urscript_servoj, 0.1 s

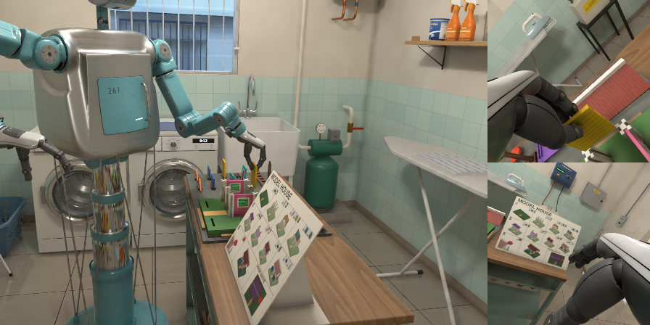R joints 3 112 -51 108 -148 -33 -118, 337 -431 1130, 16 36 -92, 88 38 30, 96, tips 15 -12 123, 21 106 124, 4 106 125. L joints 20 13 -19 99 -17 -95 59, 488 274 1015, 2 3 -100, -69 -72 -4, 1, tips 15 -38 124, 25 -54 126, 6 -54 125. Torso joints 496. Base. Camera 1279 -980 1450, -53 80 -27, 83 56 4
servoj([0.0442, 1.9559, -0.8886, 1.8829, -2.5777, -0.5720, -2.0527]) # right
rq_move(0) # right
set_thumb([0.015, -0.012, 0.123]) # right
set_index([0.021, 0.106, 0.124]) # right
set_middle([0.004, 0.106, 0.125]) # right
servoj([0.3526, 0.2205, -0.3349, 1.7363, -0.2992, -1.6618, 1.0374]) # left
rq_move(251) # left
set_thumb([0.015, -0.038, 0.124]) # left
set_index([0.025, -0.054, 0.126]) # left
set_middle([0.006, -0.054, 0.125]) # left
set_torso([0.496])
set_base([0.000, 0.000, 0.0000])

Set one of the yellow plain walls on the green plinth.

servoj([0.3464, 0.2142, -0.3381, 1.7230, -0.3028, -1.6436, 1.0475]) # left
rq_move(255) # left
set_thumb([0.016, -0.048, 0.121]) # left
set_index([0.023, -0.049, 0.124]) # left
set_middle([0.006, -0.048, 0.122]) # left
set_base([0.000, 0.000, 0.0002])
